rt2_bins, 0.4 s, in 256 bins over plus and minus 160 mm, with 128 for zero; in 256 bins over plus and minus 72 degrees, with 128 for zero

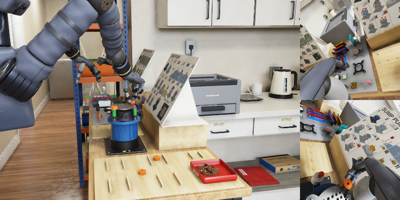R 528 -58 194, 3 2 -100, 92 38 4, 18, tips 14 29 124, 24 63 125, 6 62 125, -10 42 56, -22 41 51. L 472 304 240, 0 0 -100, -100 0 0, 96, tips 15 12 123, 21 -106 124, 4 -106 125, -13 -107 122, -28 -104 102. Base. Camera -62 -1149 446, 52 83 -20, 85 -53 -1

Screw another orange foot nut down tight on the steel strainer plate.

0 129 129 128 129 128 47 246 128 128 128 128 128 128 128 128 128 128 128 128 128 128 128 128 128 128 128 128 128 0 128 128 128 128 128 128 128 128 128 128 128 128 128 128 128 128 128 128
